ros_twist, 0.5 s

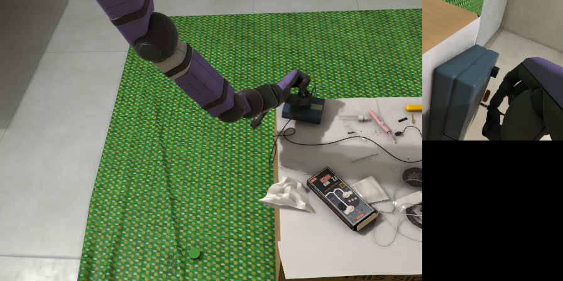R 479 157 358, 92 2 -39, -3 100 -2, 0, tips 16 40 104, 20 53 103, 7 32 70, -8 28 64, -17 31 57. Base. Camera 333 -661 1224, -12 60 -79, 99 8 -9

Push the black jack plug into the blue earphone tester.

twist: {linear: {x: 0.003, y: 0.001, z: 0.004}, angular: {x: 0.00, y: 0.00, z: 0.00}}
gripper: {position: 0.000}
thumb: {thumb_x: 0.000, thumb_y: 0.000, thumb_z: 0.000}
index: {index_x: 0.000, index_y: 0.000, index_z: 0.000}
middle: {middle_x: 0.000, middle_y: 0.000, middle_z: 0.000}
ring: {ring_x: 0.000, ring_y: 0.000, ring_z: 0.000}
little: {little_x: 0.000, little_y: 0.000, little_z: 0.000}
cmd_vel: {linear: {x: 0.000, y: 0.000}, angular: {z: 0.000}}
